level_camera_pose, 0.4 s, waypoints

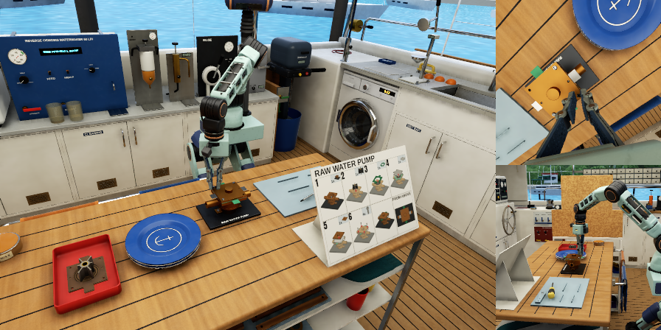R -88 632 953, 0 100 0, -100 0 -6, 13. Base. Camera 745, 2 50 87, 100 -5 0
R478658488500600500400500494013 B500500500

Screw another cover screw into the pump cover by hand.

R478659489500600500448500415013
